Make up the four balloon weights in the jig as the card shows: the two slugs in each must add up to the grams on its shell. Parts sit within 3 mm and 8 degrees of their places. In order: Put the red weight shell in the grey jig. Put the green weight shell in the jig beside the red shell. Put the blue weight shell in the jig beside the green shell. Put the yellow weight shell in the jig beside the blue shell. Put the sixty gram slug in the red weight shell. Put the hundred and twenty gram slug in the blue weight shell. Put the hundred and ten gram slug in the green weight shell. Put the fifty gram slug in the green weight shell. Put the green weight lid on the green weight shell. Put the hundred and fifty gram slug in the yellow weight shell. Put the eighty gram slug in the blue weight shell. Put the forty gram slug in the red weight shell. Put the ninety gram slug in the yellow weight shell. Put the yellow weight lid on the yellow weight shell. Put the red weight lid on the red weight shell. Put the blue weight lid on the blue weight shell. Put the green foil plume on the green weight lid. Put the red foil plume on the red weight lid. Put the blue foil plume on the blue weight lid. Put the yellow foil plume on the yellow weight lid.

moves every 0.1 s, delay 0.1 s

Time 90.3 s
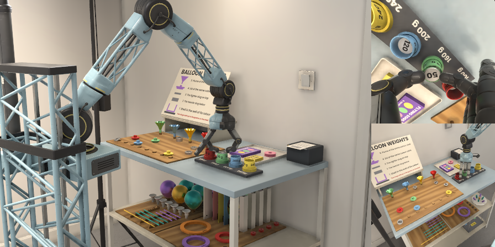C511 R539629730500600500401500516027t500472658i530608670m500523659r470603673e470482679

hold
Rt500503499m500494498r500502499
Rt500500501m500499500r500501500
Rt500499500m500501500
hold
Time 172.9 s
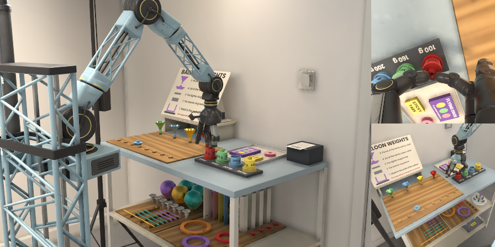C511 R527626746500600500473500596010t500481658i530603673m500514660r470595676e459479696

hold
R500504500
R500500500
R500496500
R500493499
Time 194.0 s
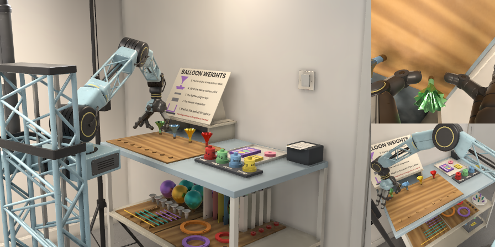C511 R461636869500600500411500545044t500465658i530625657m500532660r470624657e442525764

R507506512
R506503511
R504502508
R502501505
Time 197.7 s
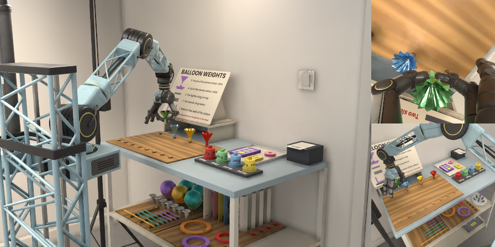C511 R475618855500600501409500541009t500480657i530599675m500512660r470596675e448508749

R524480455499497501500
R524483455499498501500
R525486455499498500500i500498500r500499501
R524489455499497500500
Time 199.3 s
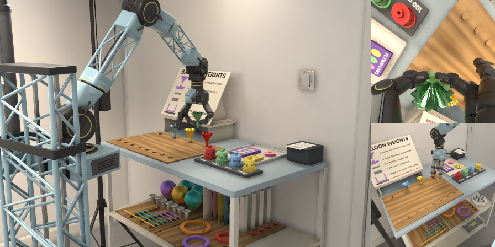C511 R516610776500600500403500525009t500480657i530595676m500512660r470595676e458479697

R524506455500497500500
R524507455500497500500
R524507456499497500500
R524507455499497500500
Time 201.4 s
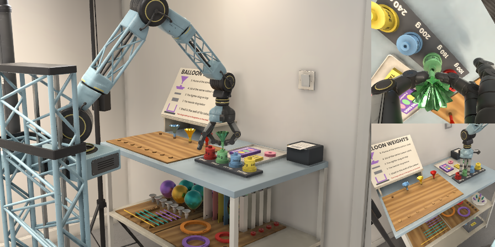C511 R539622730500600500401500516009t500480657i530595676m500512660r470595676e467479677

R500506500
R500505500
hold
hold
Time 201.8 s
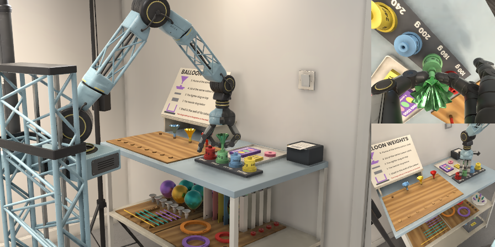C511 R539624730500600500401500516009t500480657i530595676m500512659r470595676e468480677

hold
R500503499t500507497i500502499m500488493r500503499
R500506499t500510495m500482489
R500508500t500511495i500501499r500501500
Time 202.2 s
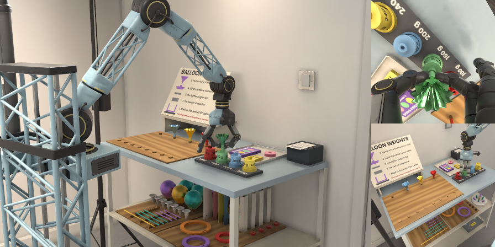C511 R539625730500600500401500516008t500481657i530596676m500512659r470597675e468480677

R500509500m500482490r500498501
Ri500499501
Rm500482491
R500502500
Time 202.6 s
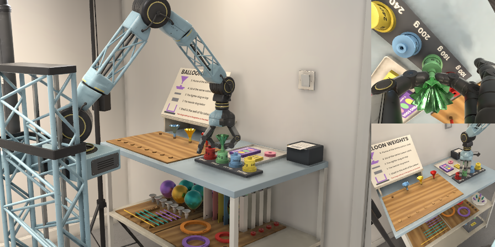C511 R538626730500600500401500516008t500481656i530596676m500512658r470596676e468481677

R500498500
R500494500
R500492500
R501493500t500511494i500499500r500499500
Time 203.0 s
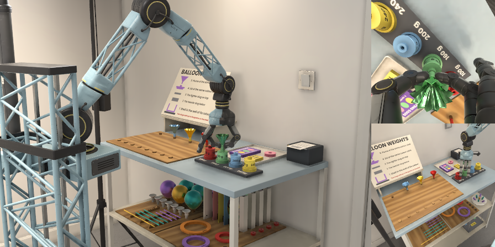C511 R538624730500600500401500516008t500481657i530595676m500512659r470596676e467480677

hold
R500499500
hold
R500500500
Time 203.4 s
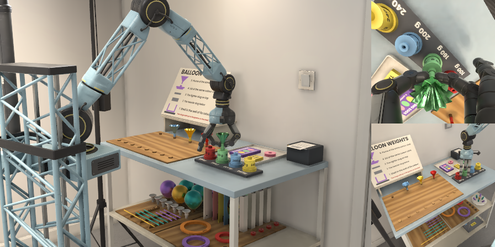C511 R538623730500600500401500516008t500481657i530594676m500512659r470594676e467480677

R500503500499499500500
R500507500
hold
hold
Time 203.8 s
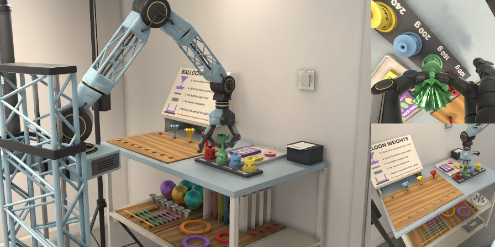C511 R539625730500600499401500515008t500481657i530594676m500512659r470595676e468481677

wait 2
Rt500506497m500490495
Rt500500499m500499500
Rt500499500m500501500
hold
R500501500t500499500
Rm500501500
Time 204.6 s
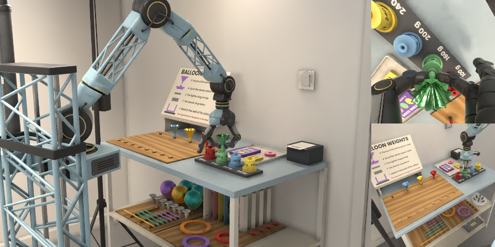C511 R539625730500600500401500515011t500479657i530594676m500514660r470595676e468481677

Rt500495500i500502499m500505500r500502499
Rt500490501i500515492m500512500r500515492
Rt500488500i500520489m500514500r500517491
Rt500488501i500520488m500513500r500516490
Rt500489503i500516489m500511500r500515490
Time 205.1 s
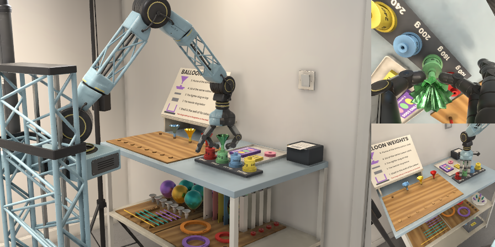C511 R539625730500600500401500515033t500470658i530610668m500526660r470609669e468481678

Rt500489509i500511491m500511506r500513491
Rt500489513i500507494m500510510r500510492
Rm500508510
Rt500495505i500502498r500503497
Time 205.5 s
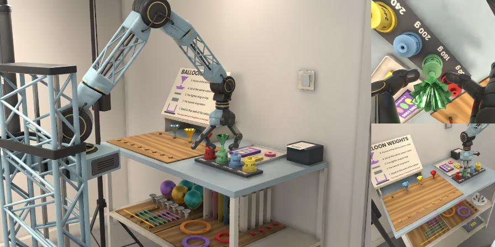C511 R539625730500600500401500515060t500457668i530623658m500539667r470622660e468481678

Rt500499501r500504496
hold
Rr500505496
Rt500503497r500503497
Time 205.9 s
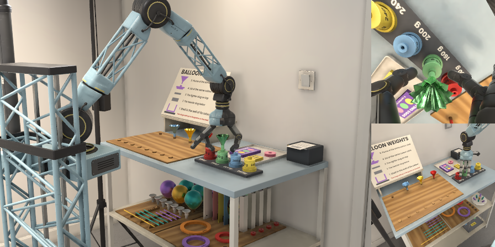C511 R539625730500600500401500515065t500454671i530624657m500542671r470621660e468481678

Rr500503497
R500497500t500502498r500501499
R500492500
R500483500
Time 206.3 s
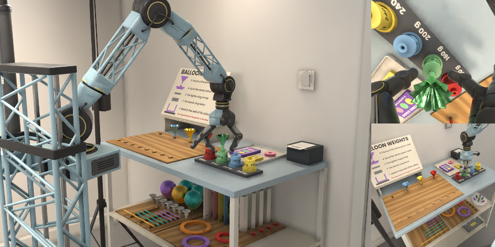C511 R539624730500600500401500515062t500456669i530624657m500542671r470625657e467480677

R499472500
R499464503
R498463508
R496469517
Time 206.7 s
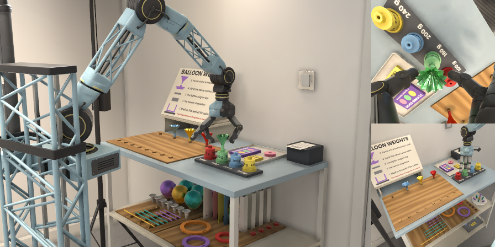C511 R538612731500600500401500515062t500457669i530625657m500542671r470625657e461475675

R493479527
R490491537
R490501542
R489510544
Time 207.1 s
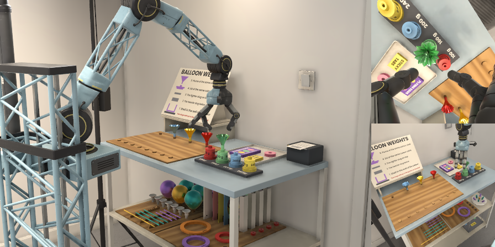C511 R535604744500600500401500515062t500456669i530625657m500542671r470625657e460476681

R488516544501501500500
R488523545
R489526545
R489529545
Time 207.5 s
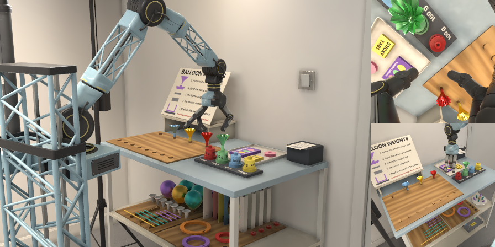C511 R530612763500600500401500516062t500456669i530625657m500542671r470625657e465482693

R488530544
R488530541
R490528538
R492524531
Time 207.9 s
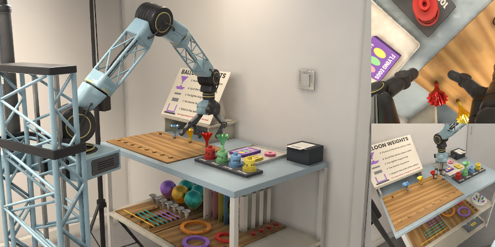C511 R525625782500600499401500516062t500456669i530625657m500542671r470625657e471492706

R494519521
R497512511
R500505504
R500501500
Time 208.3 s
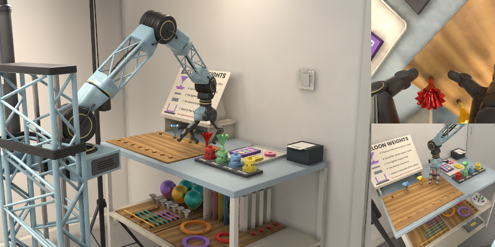C511 R524632790500600500401500516062t500456669i530625657m500542671r470625657e472496711

hold
hold
R500505503t500503495m500497495
R501509507t500505492m500495492
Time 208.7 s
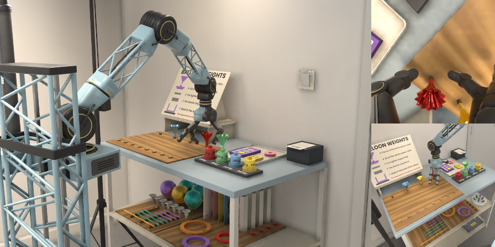C511 R524633790500600500401500516062t500457669i530625657m500542671r470625657e473496712

R502511510m500495493
R502510512m500496493
R502507513t500501497m500496496
R502505512
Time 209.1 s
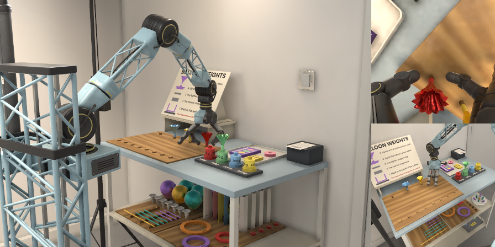C511 R524637795500600500401500516049t500462661i530625657m500535661r470625657e475501716

R502502510t500501498
R501500507t500502499
R500500503t500500503i500499501m500497499r500499501
Rt500502502i500495504m500494498r500495504
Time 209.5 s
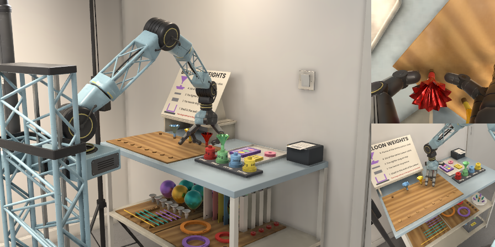C511 R525638799500600500401500516046t500464658i530624657m500533660r470625657e475503718

Rt500502500i500501500m500500501r500499500
Rt500502498i500500501m500498500r500499500
Rt500500499i500503498m500499501r500503497
Rt500503499m500495500
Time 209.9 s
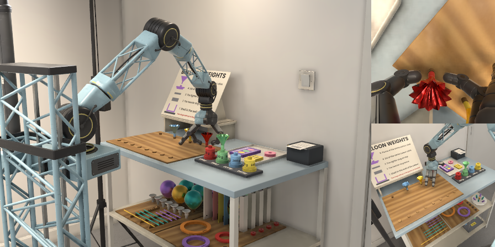C511 R525638798500600500401500516042t500465658i530624657m500530660r470622658e475502718

Rt500506499r500502499
Rt500507500m500495500
Rm500495500
Rt500504500m500495500
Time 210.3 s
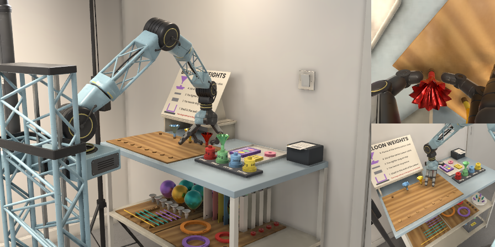C511 R525638798500600500401500516031t500470658i530625657m500525660r470625656e475502718

Rt500503500m500495500
Rt500503500m500495500
Rt500504500m500495500
Rt500504499m500495500
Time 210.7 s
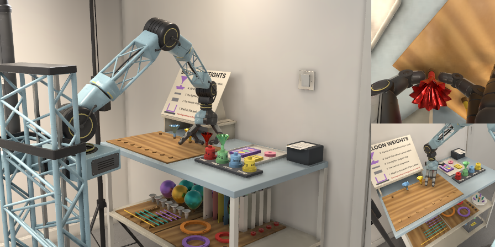C511 R525638798500600500401500516022t500474658i530625657m500519660r470625657e475502718

Rt500505499m500495500
Rt500505499m500495500
Rt500504500m500495500
Rt500504500m500495500
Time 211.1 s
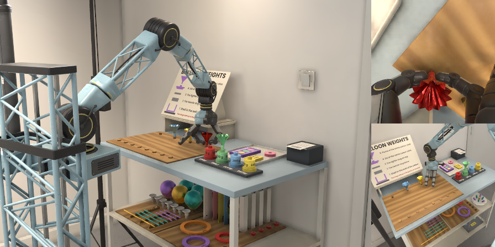C511 R525638798500600500401500516012t500478658i530625657m500513660r470625657e475502718

Rt500500499m500498499r500499501
Rt500502498i500497503m500496497r500495504
Rt500504497i500492506m500493495r500493506
Rt500504498i500491507r500493506
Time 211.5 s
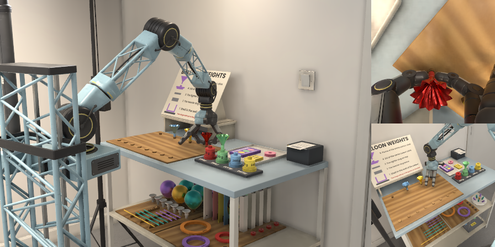C511 R525638798500600500401500516010t500479657i530623658m500512660r470622659e475502718

Rt500505498i500492506m500492496r500492506
R500497500i500492506r500492506
R500494500i500492505r500492506
R500490499i500492505r500492505
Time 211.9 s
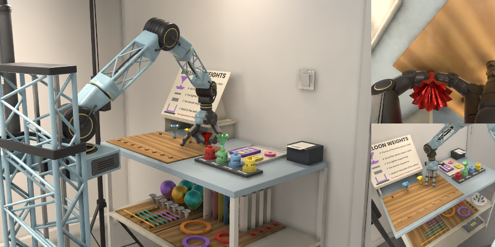C511 R525637798500600500401500516009t500480657i530612667m500512659r470613667e475502717

R500488496i500492505r500492505
R500485487i500492505r500494504
R501484477i500492505r500493504
R501483465i500493503r500495502
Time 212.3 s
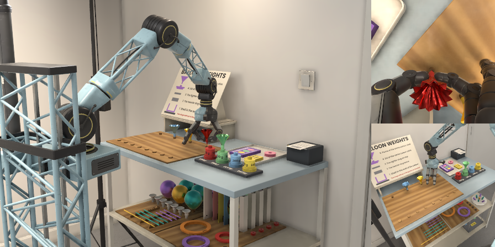C511 R525632795500600500401500516009t500480657i530603673m500512659r470605672e473497712

R502483456r500498501
R501483450i500497501r500498501
R501484448i500497501r500496502
R502485448i500498501r500497501e486478470
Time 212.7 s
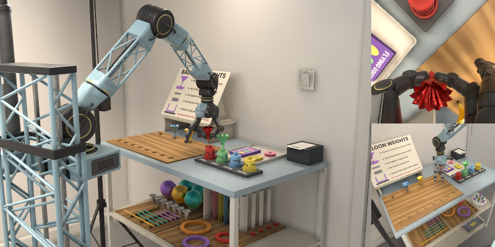C511 R525625775501600501401501516009t500480657i530596675m500512659r470600674e468486698

R502485449499500501500
R501487454r500498501
R501489461
R501491473
